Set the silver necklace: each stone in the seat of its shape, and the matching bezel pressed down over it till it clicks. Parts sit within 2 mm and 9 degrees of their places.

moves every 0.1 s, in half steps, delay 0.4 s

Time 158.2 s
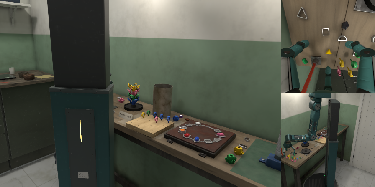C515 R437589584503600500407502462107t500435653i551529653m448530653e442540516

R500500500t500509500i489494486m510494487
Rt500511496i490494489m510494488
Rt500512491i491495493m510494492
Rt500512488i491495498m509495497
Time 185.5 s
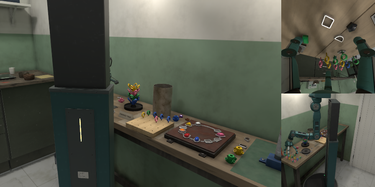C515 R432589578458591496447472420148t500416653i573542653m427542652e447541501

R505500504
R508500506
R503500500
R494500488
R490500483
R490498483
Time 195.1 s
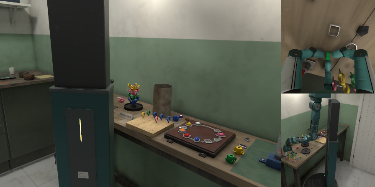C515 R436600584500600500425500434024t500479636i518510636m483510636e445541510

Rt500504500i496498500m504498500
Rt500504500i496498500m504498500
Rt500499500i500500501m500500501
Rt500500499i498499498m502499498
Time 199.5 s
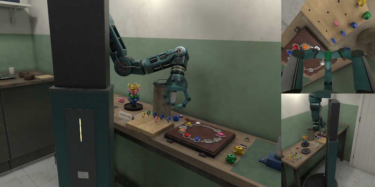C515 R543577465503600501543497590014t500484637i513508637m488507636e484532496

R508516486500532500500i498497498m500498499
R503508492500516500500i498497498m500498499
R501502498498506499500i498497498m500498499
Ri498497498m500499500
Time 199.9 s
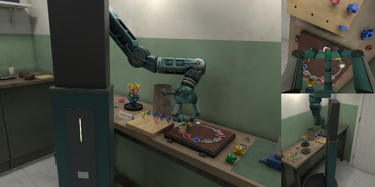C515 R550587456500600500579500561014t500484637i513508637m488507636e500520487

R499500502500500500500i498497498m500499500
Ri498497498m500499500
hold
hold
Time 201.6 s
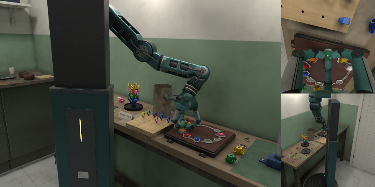C515 R551592454500600500586500551014t500484637i514508637m488507636e507513484

Rt500499500
hold
hold
R500486500
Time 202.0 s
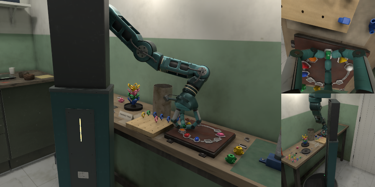C515 R551592454500600500586500551021t500481637i517510637m485509636e507513484

R499472502500496500500t500499500i502501500m498501500
R495462504500478500500
R487458508501458498500m498501500
R466470520501444498500
R445484532498434499500
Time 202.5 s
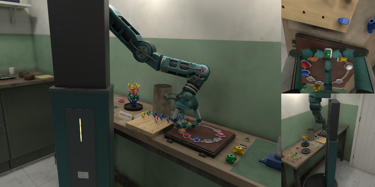C515 R551590454500600500586500551022t500480637i517510637m484509636e506514484

R424492546498428499500
R409494557500426500500
R398494562499426502500
R396492565500426500500
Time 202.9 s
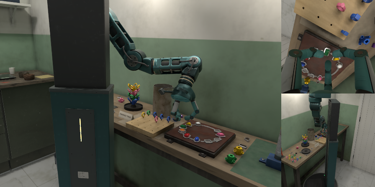C515 R546583457501600501564499577025t500479636i519511637m482510637e496524489

R397492566500426500500
R401494569500426500500
R413494573500432500500
R432492574500438500500
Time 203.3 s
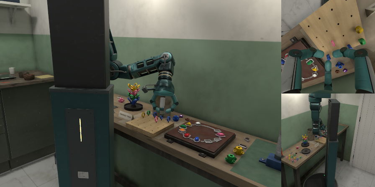C515 R523581472501600501508499600026t500479636i519511637m482510637e461540501

R455494561499452502500
R477498542500470503500
R492500521502486501500
R500500507
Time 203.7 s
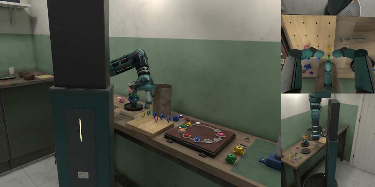C515 R506580485501600500462501593026t500479636i519511637m482510637e438541505

hold
hold
hold
B496500497
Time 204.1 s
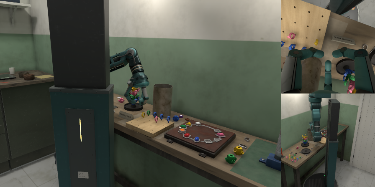C515 R501579493500600499444501583026t500479636i519511637m482510637e427539502

R500500500 B487500489
B474501477
B463502461
B453503451
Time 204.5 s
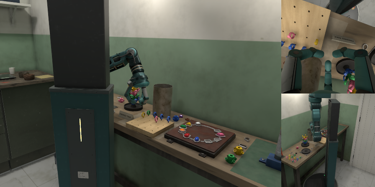C515 R501579493500600500444500583026t500479636i519511637m482510637e428539502

B445504446
B439505442
B436505441
B435506443
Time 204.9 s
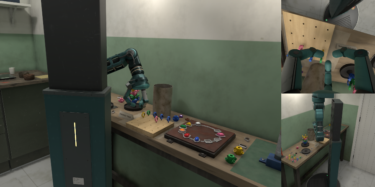C515 R500579479500600499449501586026t500479636i519511637m482510637e428539493

B437506445
B440505451
B446505458
B455504465
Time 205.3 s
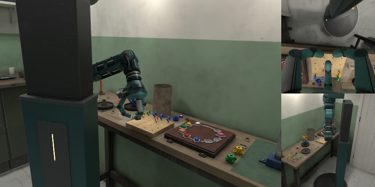C515 R496579443500600500463500593026t500479636i519511637m482510637e426539470

B465503475
B476503486
B487503494
B499502496
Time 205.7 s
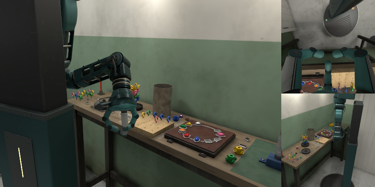C515 R486579410500600500478500598026t500479636i519511637m482510637e421539447

B508502488
B515502471
B521501455
B527501441
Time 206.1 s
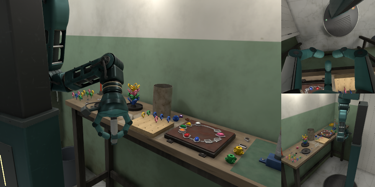C515 R481579399500600500482500598026t500479636i519511637m482510637e418539437

B532500430
B536499421
R502500500 B539498414
B541497412
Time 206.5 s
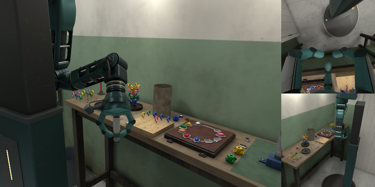C515 R484579403500600500489500599026t500479636i519511637m482510637e421539443

B542497412
B541497415
B539497419
B535497425
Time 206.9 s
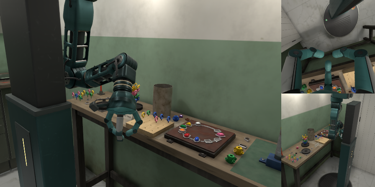C515 R488579405500600500509500600026t500479636i519511637m482510637e435539456

B531497435
B525497447
R497500499 B519498460
B512498476
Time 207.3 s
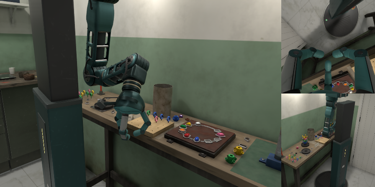C515 R494579406500600500531500595026t500479636i519511637m482510637e454539468

B506498490
R498500501
R498500501
hold
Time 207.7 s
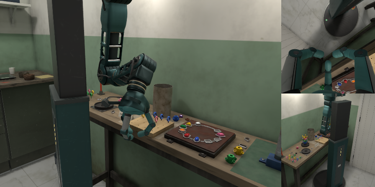C515 R497579406500600500545500590026t500479636i519511637m482510637e467539474

hold
hold
hold
hold
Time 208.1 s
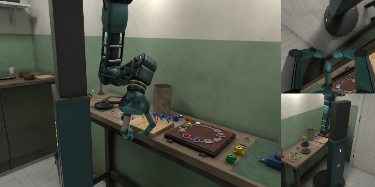C515 R497579406500600500545500589026t500479636i519511637m482510637e469539474

hold
B500500500 E507500
E526500
E556500
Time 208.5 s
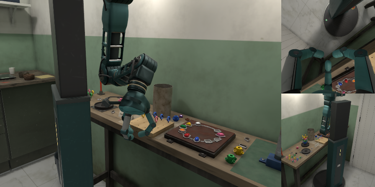C515 R497579406500600500545500589026t500479636i519511637m482510637e469539474

E589500
E617500
E638500
E649500
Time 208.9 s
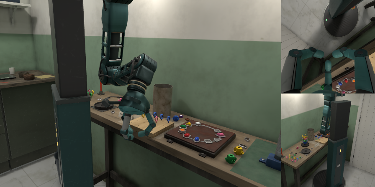C515 R497579406500600500545500589026t500479636i519511637m482510637e469539474

E649500
E639500
E618500
E589500
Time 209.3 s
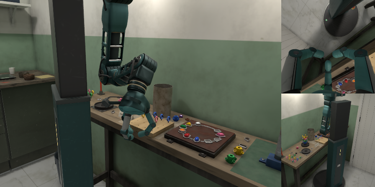C515 R497579406500600500545500589026t500479636i519511637m482510637e469539474

E554500
hold
hold
hold
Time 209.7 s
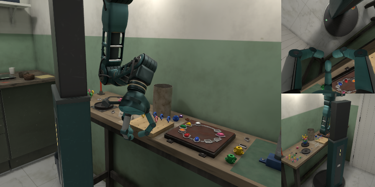C515 R497579406500600500545500589026t500479636i519511637m482510637e469539474

hold
hold
hold
R515502503500496500500t500498500i501501500m498501500
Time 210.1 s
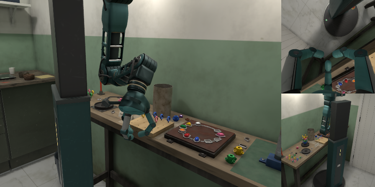C515 R497579406500600500545500589026t500479636i519511637m482510637e469539474

R536502506500488500500
R567504511500478500500
R595508516500470500500
R616510519500464500500
R625512519502462499500
R630512520502460499500
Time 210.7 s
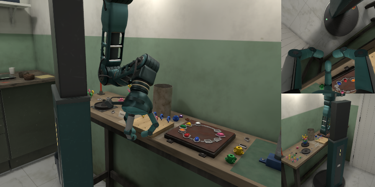C515 R501579406500600500541500591028t500478636i519511637m481511637e469539473

R630510520502458499500
R629510521500458500500
R629510521500460500500
R629510521502460499500
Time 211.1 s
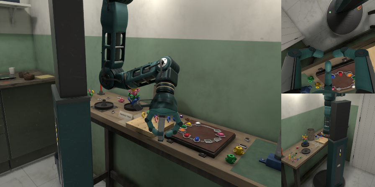C515 R525582410499600499517501599029t500477636i520511637m480511637e474541462

R629510521502460499500
R627510522502460499500
R627512525502460499500
R623518529500462497500
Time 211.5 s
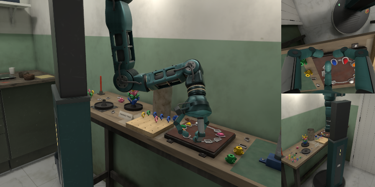C515 R553584415498600499486501599029t500477636i520511637m480511637e491540454

R614524531502464496500
R590522528502470496500
R564518519500480497500
R536510511500488497500
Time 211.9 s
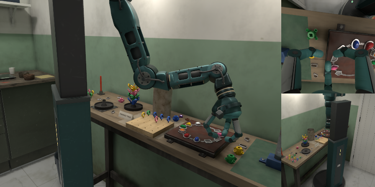C515 R581586420498600500457499590029t500477636i520511637m480511637e511535451

R515504505
R504502502
hold
hold
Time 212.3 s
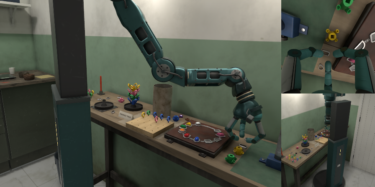C515 R601591426499600500438499579029t500477636i520511637m480511637e526528451

hold
hold
R500512497
R500526497
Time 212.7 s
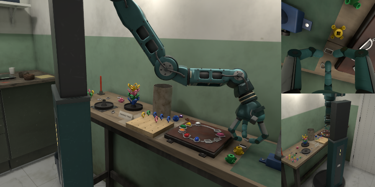C515 R603592427500600500437500577029t500477636i520511637m480511637e527527451

R500530497
R499528498
R499520498
R500512500
hold
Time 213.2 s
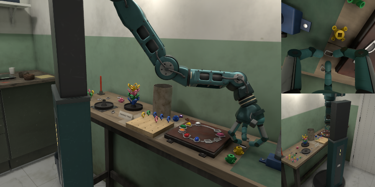C515 R603595426500600500437500577029t500477636i520511637m480511637e528526451

hold
Rt500503500i497498500m503499500
Rt500506500i495497500m504497500
hold
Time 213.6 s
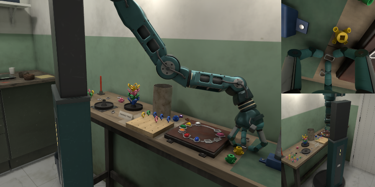C515 R603599426500600500437500577029t500477636i520511637m480511637e529525450

Rt500504500i495497500m505497500
Rt500503500i498499500m505497500
Rt500503500i499500499m500500499
Rt500501500
